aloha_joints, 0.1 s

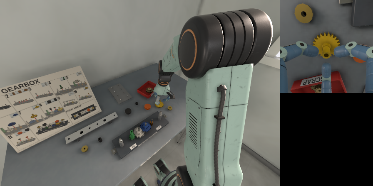R joints 33 11 112 8 48 -91, 344 -229 39, 0 0 -100, 60 80 0, 30, tips 0 -23 133, 20 11 132, -19 11 132. Torso joints 165. Base. Camera 46 161 569, 58 -43 -69, -60 -80 0
[0.577, 0.195, 1.959, 0.138, 0.832, -1.593, 0.21, 0.000, -0.023, 0.133, 0.020, 0.011, 0.132, -0.019, 0.011, 0.132, 0.165, 0.000, 0.000, 0.000]

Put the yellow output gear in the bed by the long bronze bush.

[0.579, 0.215, 1.974, 0.156, 0.796, -1.611, 0.21, 0.000, -0.023, 0.133, 0.020, 0.011, 0.132, -0.019, 0.012, 0.132, 0.165, 0.000, 0.000, 0.000]
